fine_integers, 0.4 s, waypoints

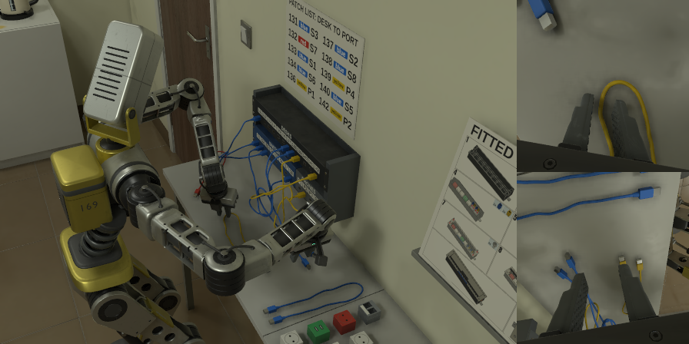R 408 -362 169, 0 37 -93, -100 0 0, 34. L 365 59 26, 23 22 -95, 72 -69 2, 21. Base. Camera -209 -1341 1245, 37 73 -57, 89 -45 0
40821,-36241,16932,-20096,20153,3874,3394,36540,5925,2633,-27530,-11816,-4590,2119,0,0,0

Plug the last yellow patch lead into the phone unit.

39506,-30119,13320,-22933,21899,-361,2766,35838,7265,8245,-27509,-12358,-4046,3172,5,0,-2
